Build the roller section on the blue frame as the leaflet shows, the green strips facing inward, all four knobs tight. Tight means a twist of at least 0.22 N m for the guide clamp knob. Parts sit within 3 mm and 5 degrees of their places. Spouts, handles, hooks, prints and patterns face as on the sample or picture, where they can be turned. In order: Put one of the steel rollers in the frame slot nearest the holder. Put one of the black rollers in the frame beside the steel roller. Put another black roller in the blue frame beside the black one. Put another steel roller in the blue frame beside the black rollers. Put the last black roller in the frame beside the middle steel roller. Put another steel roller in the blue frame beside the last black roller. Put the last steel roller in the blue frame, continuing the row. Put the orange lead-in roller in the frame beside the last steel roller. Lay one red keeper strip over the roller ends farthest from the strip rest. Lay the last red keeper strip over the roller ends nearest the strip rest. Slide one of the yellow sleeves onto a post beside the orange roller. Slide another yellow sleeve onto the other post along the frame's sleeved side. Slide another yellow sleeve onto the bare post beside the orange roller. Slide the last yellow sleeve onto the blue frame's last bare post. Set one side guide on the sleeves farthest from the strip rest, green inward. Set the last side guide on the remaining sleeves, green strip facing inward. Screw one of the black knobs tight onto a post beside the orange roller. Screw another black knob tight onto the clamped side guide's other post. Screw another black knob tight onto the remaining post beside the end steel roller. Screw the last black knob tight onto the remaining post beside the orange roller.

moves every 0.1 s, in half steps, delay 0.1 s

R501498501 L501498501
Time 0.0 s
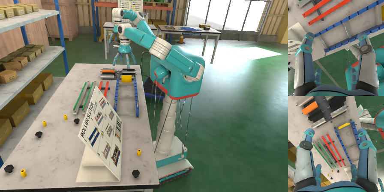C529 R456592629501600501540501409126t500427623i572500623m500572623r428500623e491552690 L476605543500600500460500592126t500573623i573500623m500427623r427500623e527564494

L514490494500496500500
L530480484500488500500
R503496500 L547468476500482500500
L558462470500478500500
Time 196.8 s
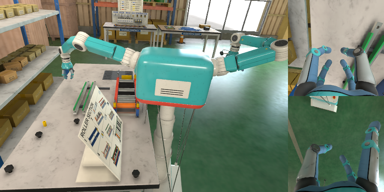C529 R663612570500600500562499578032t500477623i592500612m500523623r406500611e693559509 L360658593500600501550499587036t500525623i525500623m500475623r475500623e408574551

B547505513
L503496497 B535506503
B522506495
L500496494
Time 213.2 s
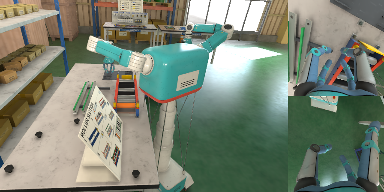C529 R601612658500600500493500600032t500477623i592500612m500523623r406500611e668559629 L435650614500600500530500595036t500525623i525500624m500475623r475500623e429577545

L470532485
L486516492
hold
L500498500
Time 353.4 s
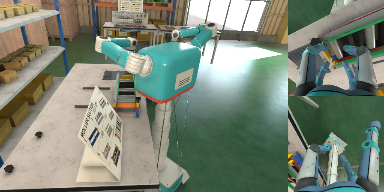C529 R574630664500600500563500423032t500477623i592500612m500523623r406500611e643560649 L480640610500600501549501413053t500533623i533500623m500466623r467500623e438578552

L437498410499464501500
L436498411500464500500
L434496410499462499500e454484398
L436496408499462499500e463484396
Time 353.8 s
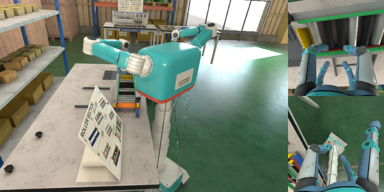C529 R574630664500600500563500423032t500477623i592500612m500523623r406500611e643560649 L468640593500600501568501427053t500533623i533500623m500466623r467500623e425577533

L437496410499464501500
L436496411499464501500
L434496410500464500500
L436496408500462500500
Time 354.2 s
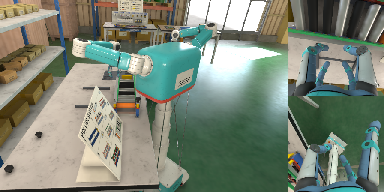C529 R574630664500600500563500423032t500477623i592500612m500523623r406500611e643560649 L453639571500600500587501451053t500533623i533500623m500466623r467500623e418574509

L436496408500462500500
L436496411500464500500
L434498410499464501500
L436498408499464501500
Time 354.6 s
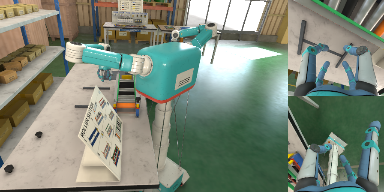C529 R574630664500600500563500423032t500477623i592500612m500523623r406500611e643560649 L439639552500600501597500477053t500533623i533500623m500466623r467500623e419572483

L437496410500464500500
L436498411500462500500
L436500411499462499500
L434502410499464499500
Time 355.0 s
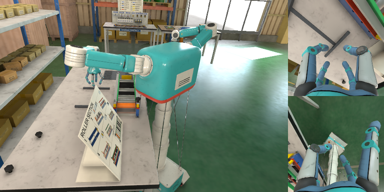C529 R574630664500600500563500423032t500477623i592500612m500523623r406500611e643560649 L425639532500600501600500505053t500533623i533500623m500466623r467500623e427570462

L434504410500464500500
L437508410499464501500
L437510410499462501500
L437512410500462500500
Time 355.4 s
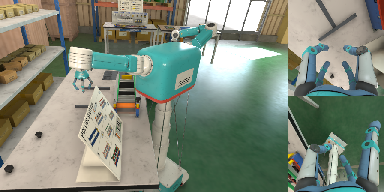C529 R574630664500600500563500423032t500477623i592500612m500523623r406500611e643560649 L412640513500600500595500532053t500533623i533500623m500466623r467500623e438567449

L436514411500464500500
L436516411500464500500
L437518410500464500500
L437522413499464501500
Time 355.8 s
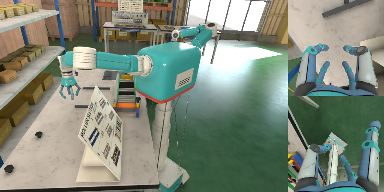C529 R574630664500600500563500423032t500477623i592500612m500523623r406500611e643560649 L398644494500600500583500557053t500533623i533500623m500466623r467500623e443566444

L437524413499464501500
L439524414500464500500
L439524414500464500500
L439524414500464500500
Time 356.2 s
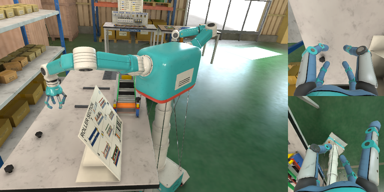C529 R574630664500600500563500423032t500477623i592500612m500523623r406500611e643560649 L384649475500600500564500577053t500533623i533500623m500466623r467500623e443567444

L437524413500464503500
L439526414500464503500
L447538425500466500500e459538536
L457550441500470500500
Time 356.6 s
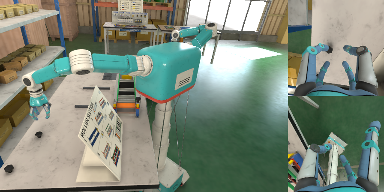C529 R574630664500600500563500423032t500477623i592500612m500523623r406500611e643560648 L371655456500600501542500591053t500533623i533500623m500466623r467500623e437572447

L473550468499478501500
L493548484499486501500
L501528496
hold
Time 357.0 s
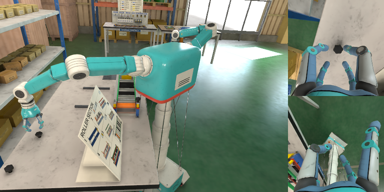C529 R574630664500600500563500423032t500477623i592500612m500523623r406500611e643561648 L365666448500600500526500597053t500533623i534500623m500466623r467500623e430581454

L501498501
hold
hold
hold
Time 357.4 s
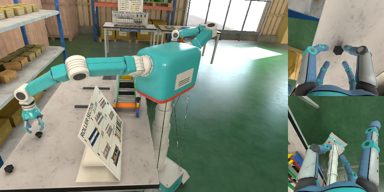C529 R574630664500600500563500423032t500477623i592500612m500523623r406500611e643561648 L365667448499600500525500597053t500533623i534500623m500466623r467500623e430581454

L508512497500496500500
L514528494500492500500
L513538496500492500500
L510538499500494500500
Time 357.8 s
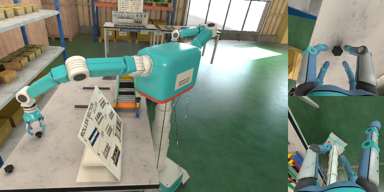C529 R574630664500600500563500423032t500477623i592500612m500523623r406500611e643561648 L367671447499600500522500598053t500533623i534500623m500466623r467500623e430582454

L504534499500494500500
L501528499
L500514500
L501502499
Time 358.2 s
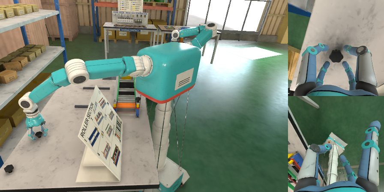C529 R574630664500600500563500423032t500477623i592500612m500523623r406500611e643561648 L368678447500600500518500598053t500533623i534500623m500466623r467500623e429586455

hold
Lt500496500i495500500m500504500r504500500
L500498500m500505500r505500500
Lt500495500i494500500m500505500
